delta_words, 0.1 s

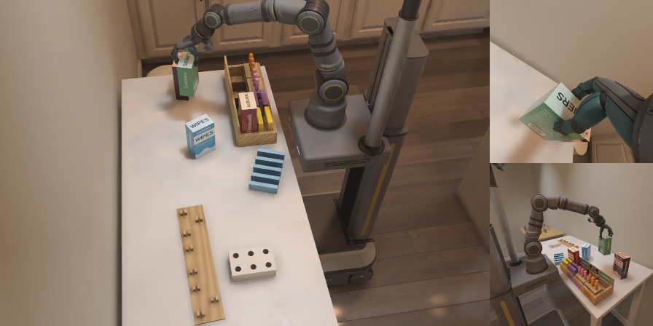R -195 1119 1408, 0 100 0, -99 -1 16, 47, tips 13 7 104, 18 66 105, 4 67 105. Base. Camera 1373, 0 76 65, 100 -1 0

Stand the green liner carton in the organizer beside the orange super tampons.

R right 13 up 4 away 13 cw 12 close 15t501511499i500492499m500496499 B500500500
